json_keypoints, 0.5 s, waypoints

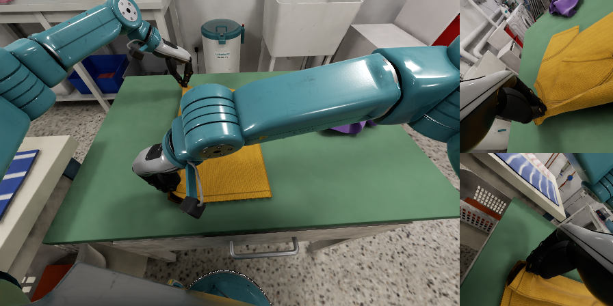R 333 175 869, 0 3 -100, 5 100 3, 0, tips 15 38 125, 22 50 126, 6 52 127. L 695 271 867, 0 0 -100, -62 79 0, 0, tips 14 -44 123, 21 -47 125, 5 -46 124. Base. Head 12 54. Camera 203 15 1208, 57 12 -81, 20 -98 0
{"right": {"points": [333.0, 171.6, 988.7, 332.2, 164.6, 868.5, 333.1, 184.6, 869.0], "thumb": [14.7, 37.6, 124.9], "index": [21.5, 50.3, 125.7], "middle": [5.7, 52.1, 126.9]}, "left": {"points": [694.9, 271.4, 987.5, 688.4, 279.2, 867.5, 700.8, 263.5, 867.5], "thumb": [13.9, -44.3, 123.4], "index": [21.1, -47.5, 124.7], "middle": [4.8, -45.6, 123.5]}, "base": [0.0, 0.0, 0.000], "head": [0.202, 0.948]}

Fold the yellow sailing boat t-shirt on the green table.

{"right": {"points": [343.1, 135.4, 1036.9, 340.1, 136.0, 916.5, 341.0, 155.9, 918.3], "thumb": [18.5, 68.8, 110.2], "index": [18.8, 29.3, 115.0], "middle": [5.1, 38.7, 119.3]}, "left": {"points": [703.3, 240.7, 1035.6, 696.1, 251.5, 915.9, 708.5, 235.8, 915.4], "thumb": [18.5, -70.8, 109.7], "index": [18.8, -29.1, 115.6], "middle": [5.2, -39.1, 120.3]}, "base": [0.0, 0.1, 0.000]}
